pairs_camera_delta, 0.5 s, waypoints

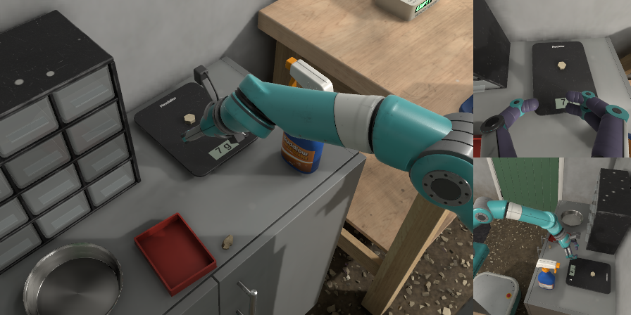R -58 -58 887, -38 5 92, 77 -53 35, 34, tips 0 -25 108, 10 23 109, -10 23 109. Camera 764, 2 -63 -77

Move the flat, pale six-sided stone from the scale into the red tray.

position x=-36 y=-40 z=+113 rotation rx=+18.6 ry=-2.3 rz=+1.8 grip=-1 thumb thumb_x=+0 thumb_y=+0 thumb_z=+0 index index_x=+0 index_y=+0 index_z=+0 middle middle_x=+0 middle_y=+0 middle_z=+0
